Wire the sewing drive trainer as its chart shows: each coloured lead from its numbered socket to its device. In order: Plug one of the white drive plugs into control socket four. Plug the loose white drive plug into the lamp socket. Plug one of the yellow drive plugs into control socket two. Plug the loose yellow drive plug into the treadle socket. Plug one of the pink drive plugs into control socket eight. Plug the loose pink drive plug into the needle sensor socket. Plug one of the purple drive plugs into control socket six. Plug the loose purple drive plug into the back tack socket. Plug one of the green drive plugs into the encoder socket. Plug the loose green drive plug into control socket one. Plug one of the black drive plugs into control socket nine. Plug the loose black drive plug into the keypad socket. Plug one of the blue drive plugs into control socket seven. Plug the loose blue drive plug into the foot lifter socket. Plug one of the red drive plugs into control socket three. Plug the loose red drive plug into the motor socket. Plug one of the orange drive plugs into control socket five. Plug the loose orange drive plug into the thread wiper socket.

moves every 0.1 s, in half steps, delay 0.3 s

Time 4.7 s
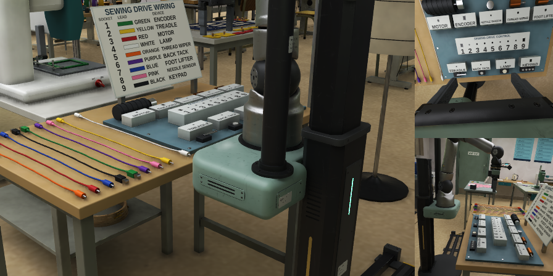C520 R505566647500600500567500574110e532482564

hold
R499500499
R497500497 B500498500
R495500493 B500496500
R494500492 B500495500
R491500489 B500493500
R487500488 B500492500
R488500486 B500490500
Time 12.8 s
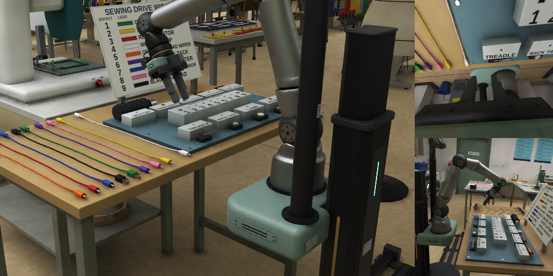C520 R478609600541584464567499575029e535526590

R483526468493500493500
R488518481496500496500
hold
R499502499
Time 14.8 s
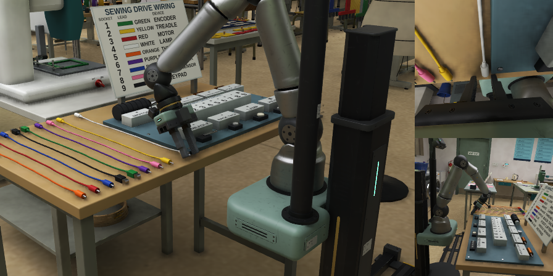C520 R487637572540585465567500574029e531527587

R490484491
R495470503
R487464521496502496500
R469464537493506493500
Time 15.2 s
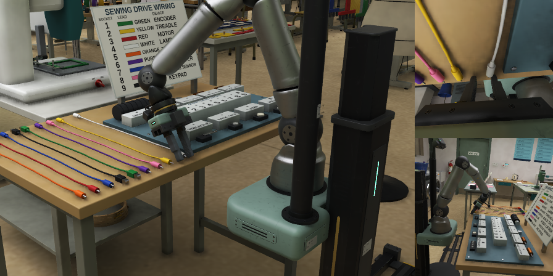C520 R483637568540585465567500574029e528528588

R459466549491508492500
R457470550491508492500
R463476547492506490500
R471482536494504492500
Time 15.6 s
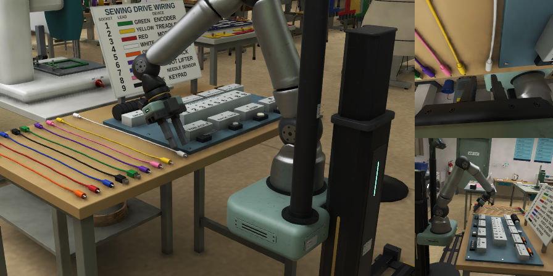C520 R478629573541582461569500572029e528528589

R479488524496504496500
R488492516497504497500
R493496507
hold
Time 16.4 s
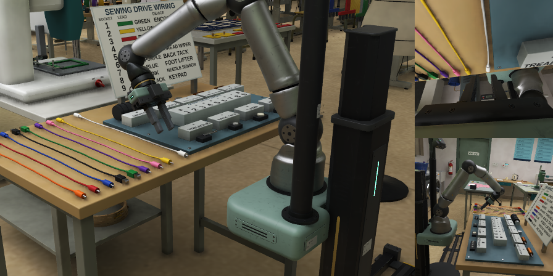C520 R469623584544576453573500568029e521533598

hold
hold
hold
hold
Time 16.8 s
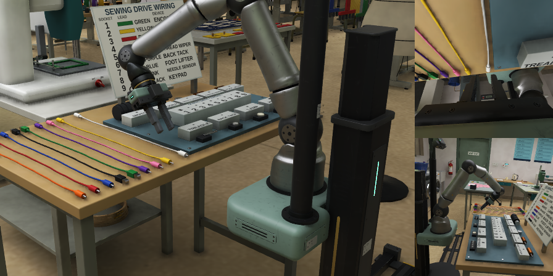C520 R469623584544577453573500568029e521533597

hold
R511504491503500503500
R523510480504500504500
R535516470507502507500
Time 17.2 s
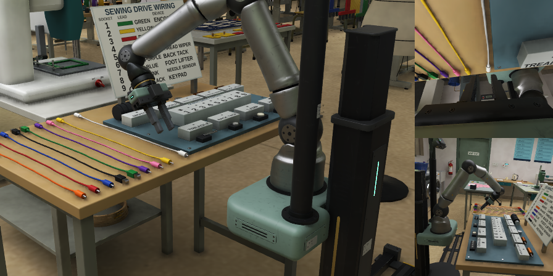C520 R469623584544577453573500568029e521533597

R542522462509502508500
R546524458510502509500
R542528462509502508500
R533528473506502505500
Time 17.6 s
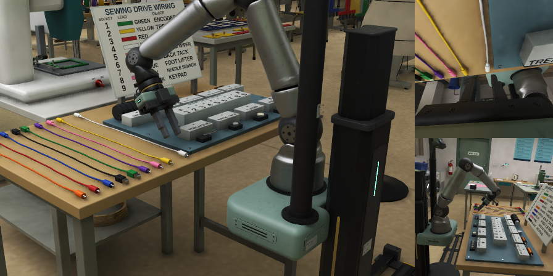C520 R475626579541580456574500568029e525530594

R520530483503500503500
R511532491501500501500
R505530494
R497518492
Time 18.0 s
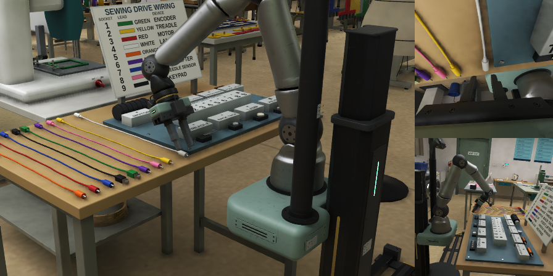C520 R483632572536585460574500567029e532526586

R489506488
R485500487
R485498489
R491486495
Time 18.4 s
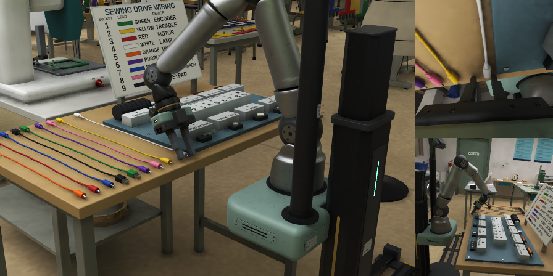C520 R484637570536585461574500567029e530527587

R496470504
R488464522496502499500
R477464538494504495500
R466466550491504492500
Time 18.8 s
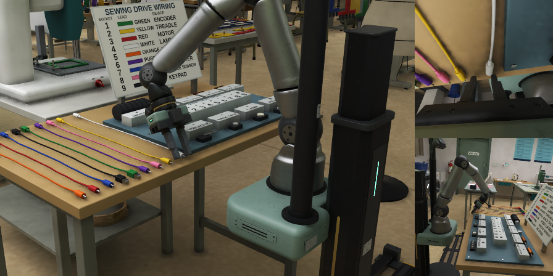C520 R481635568536585461574500567029e529527587

R463468553490504491500
R466476550491504492500e475522542
R472480537494504495500
R483486525496504496500
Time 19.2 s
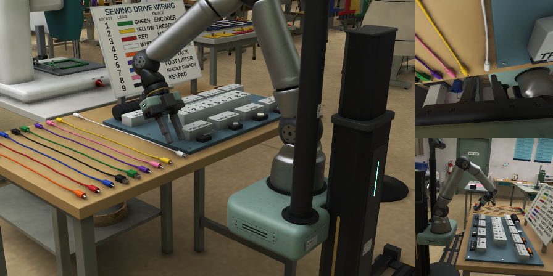C520 R476627577538581455576500565029e528528590

R488492516497502497500
hold
hold
R500498500
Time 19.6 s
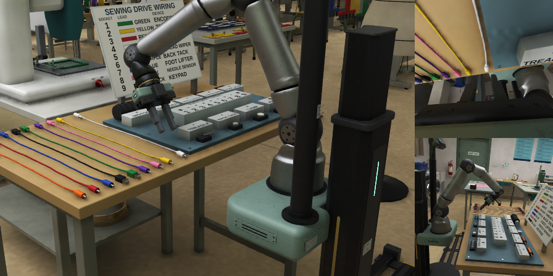C520 R470623585540577451578500563029e524532597

hold
R500500500
hold
hold
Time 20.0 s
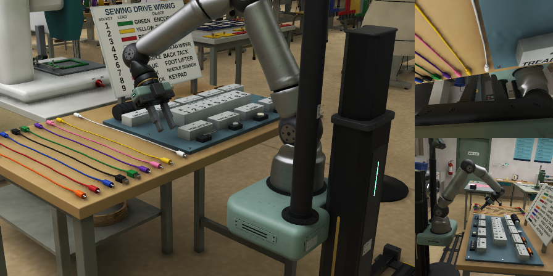C520 R470623585540577450578500563029e523533598

hold
hold
R505504494496500496496
R511510488491500492500
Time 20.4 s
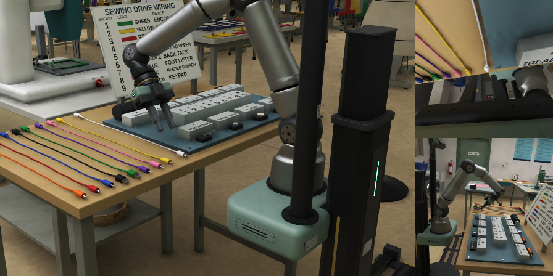C520 R470623585540577450578500562029e523533598

R516516482485500489500
R523520478482500487500
R526524475481498485500
R524528473482498487500
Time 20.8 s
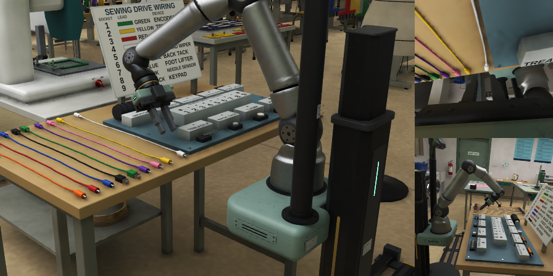C520 R471624583543573447578500563025e522533599

R521530476488500489500
R519530482493500493500
R515532486496500496500
R509530490
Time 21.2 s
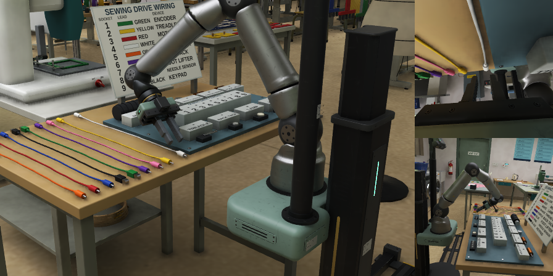C520 R477630578550560438577500563025e518537603

R505518494
hold
R500500500
R500500500500500500476
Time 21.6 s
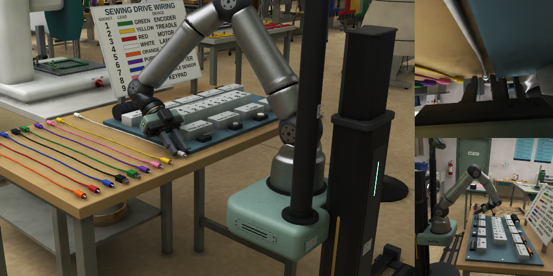C520 R480637575552557436578500563025e514540606

hold
hold
hold
hold
hold
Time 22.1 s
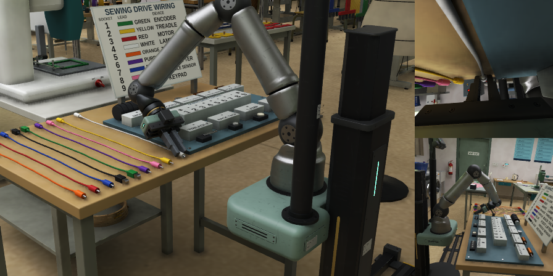C520 R480637575552557436578500563013e514540606

R503478497
R505456494501502501500
R511434491504502504500
R514418488506504505500
R516408485509504505500
R516404485509504505500
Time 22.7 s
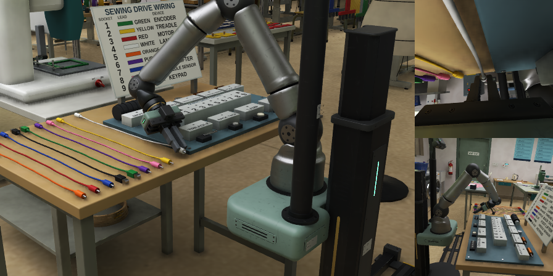C520 R480632574551558436578500563012e517537603

R518400483509506508500
R519400485509506508500
R519402485510506507500
R516402485510506507500
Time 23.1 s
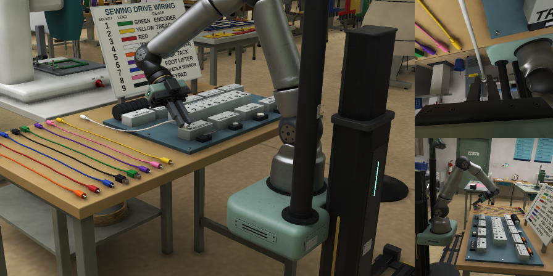C520 R484612571546564439580500560012e532527590

R516402485513504509500
R516402485516506509500
R516402488516506509500
R518404495518506510500
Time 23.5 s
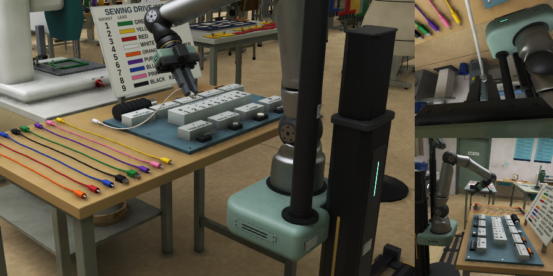C520 R488590568539572443583500556012e548522575

R517418518522508512500
R515436543528508514500
R510472573529508515500
R508506593529506515500
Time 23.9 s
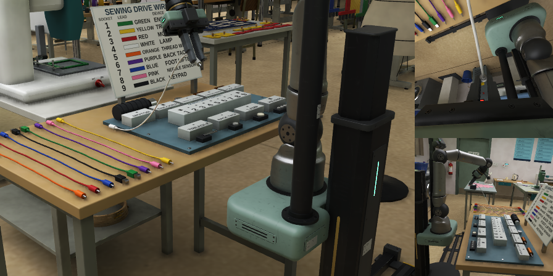C520 R491568565530582451585500552012e559521563

R504528603528506514500
R501540603526506513500
R501546603525506511500
R501548603525506511500
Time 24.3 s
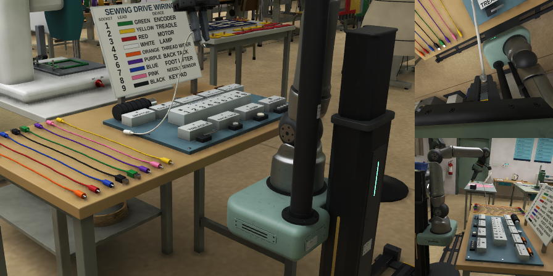C520 R494561580517593469588500547012e564522559

R500546602526504513500
R500546605529504513500
R500546605530506514500
R500544605533506514500
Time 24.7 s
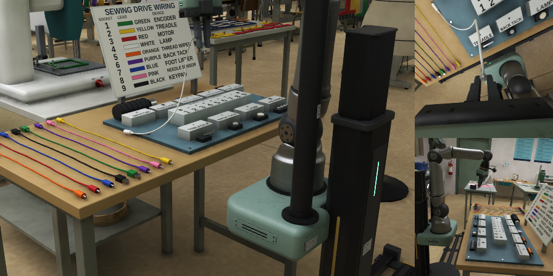C520 R495570603507599486591500543012e564522559

R500544605533506514500
R500546605532506512500
R501546603532506512500
R500548599535504512500
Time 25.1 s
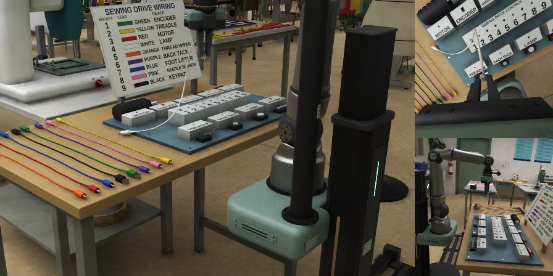C520 R495580626497600508592500539012e563522560

R500556586536504514500
R499568567535506512500
R499580540533506511500
R498586517529504510500
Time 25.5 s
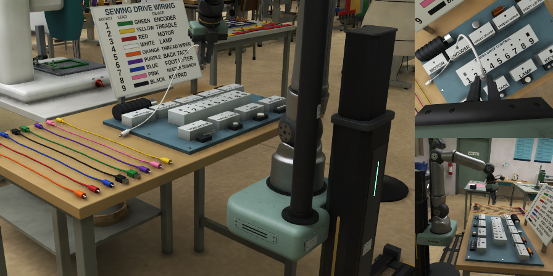C520 R495589649489594533594499535012e561521562

R497580503517502508500
R497570497
R498552496
R499532499
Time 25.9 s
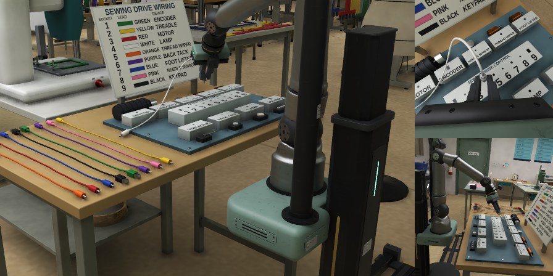C520 R496606659483582555595499530012e559521564

R499516499
hold
hold
hold
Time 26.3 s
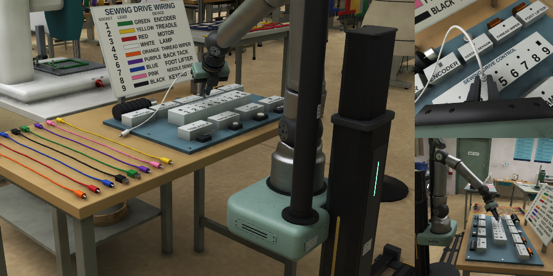C520 R495617659482580557595500530012e556521568

R501508501
R503516503
R501518501500500497500
R500518500
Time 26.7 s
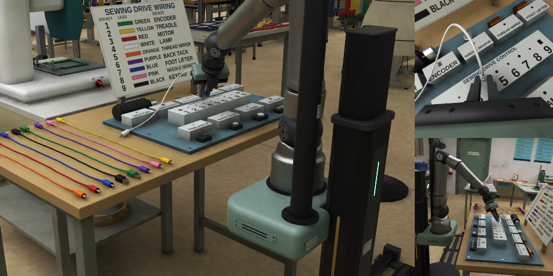C520 R495618658482580557595500530012e556521569

R500518500
R500526500
R501524501
R501522501
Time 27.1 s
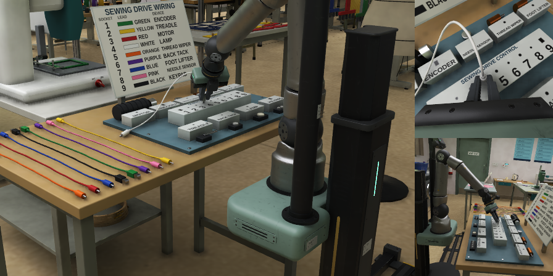C520 R495621659483580557595499530013e555521571

R501520501
R501520501496500499500
hold
hold
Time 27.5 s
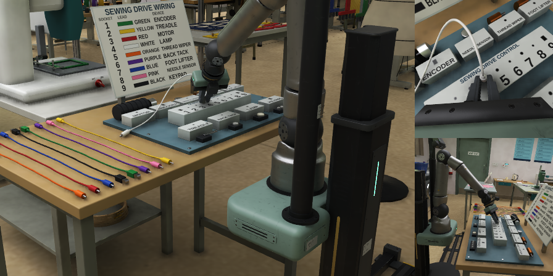C520 R495623659482579558595499530012e554521572

R501508501
R501500501
R501498501
R501498501499500499512
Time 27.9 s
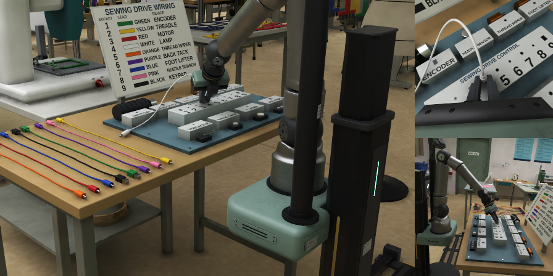C520 R495623659482579558595499530012e554521572

hold
hold
hold
R500496500
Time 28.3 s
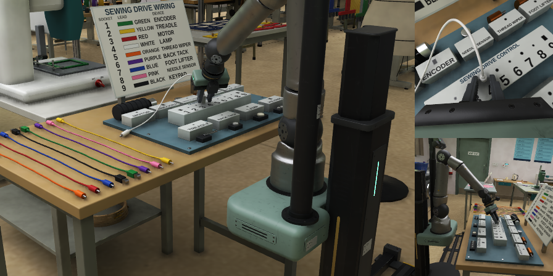C520 R495623659483581556595499531024e555521572

R500484500
R500470500
R500452500497504500500
R501438499492508500504
R503432497486516498500
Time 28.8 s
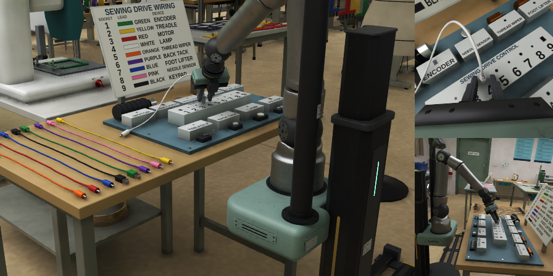C520 R495621659483581556595499531024e555521571

R501434496479522497500
R494442492476526497500
R485450487476526497500
R474462482474524499500
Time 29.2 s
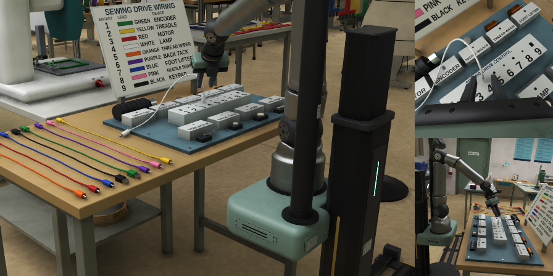C520 R496608658487584553597500524028e558521566

R465474479475526501500
R453484477476526503500
R445490472476524503500
R437496468475524504500
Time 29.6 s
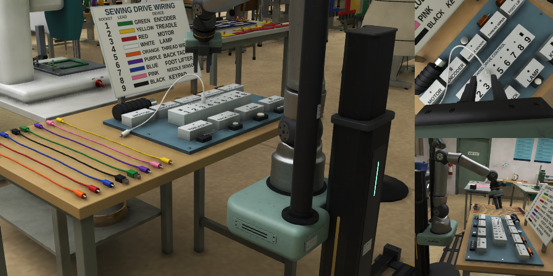C520 R492597655497593537600502505028e556521570

R435500468476526506500
R435504468476526506500
R436508467476524506500e472512550
R439514469476524508500
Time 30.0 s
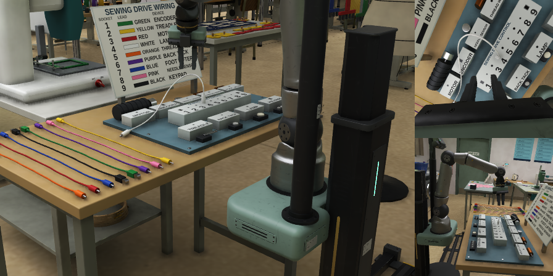C520 R481594649500598519599503484028e549522581

R442518472476526508500
R442522472476526508500
R446528473477526511500
R450536474478524513500
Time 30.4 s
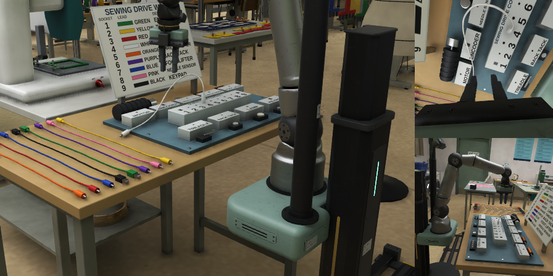C520 R466596642497600501594503465028e542525591

R453542477479524511500
R459546482481524512500
R468546488484520512500
R478536491486516509500
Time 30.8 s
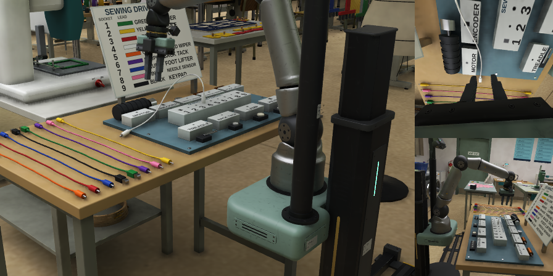C520 R454602636489598484585501447028e537528598

R485524492492510506500
R494512495497506503500
hold
hold
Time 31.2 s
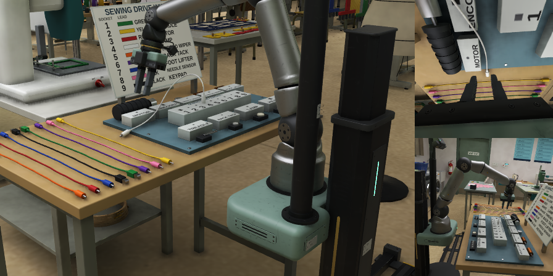C520 R447611633478594474575500434028e534530603

R494512492496498504503
R486528480492496509500
R478544467488494511500
R472552456484494515500
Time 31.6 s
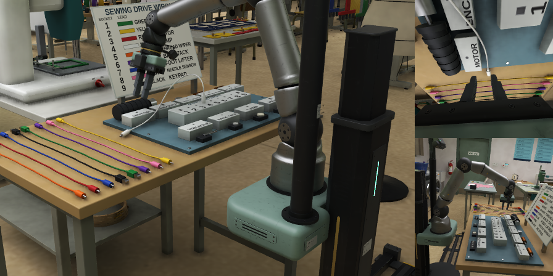C520 R446613632476594474573500432028e534530603

R472556456484494515500
R475552462486494512500
R480546469490496508500
R485538475496498504500
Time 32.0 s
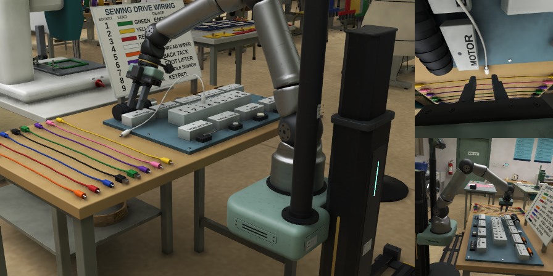C520 R441622625469588464576500435031e532533607

R487534478
R491532484499500501500e491512516
R494518492e496508513
Re499504504
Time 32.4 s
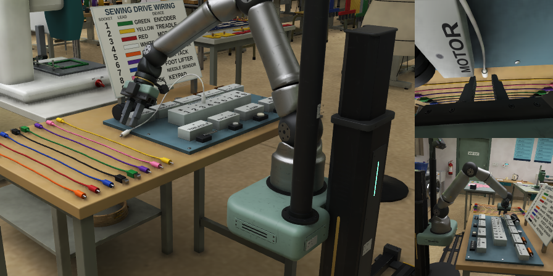C520 R437632618465583457578501437031e529537613

hold
hold
R500500500500500500469
hold
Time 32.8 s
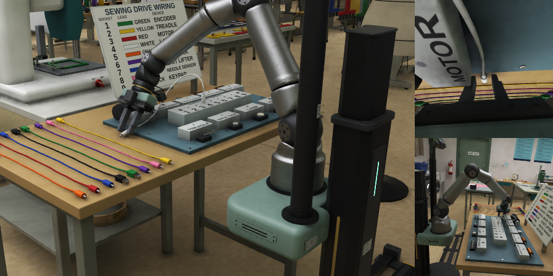C520 R435637615465583457578501437031e527539615

hold
hold
hold
hold
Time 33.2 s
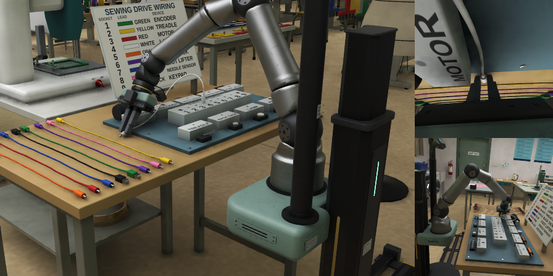C520 R435636616465583457578501437013e527539615

R504480501501496499500
R509456502501492499500
R517438505505482497500
R525428509508474497500
R529424510510468495500
R530428511510466495500
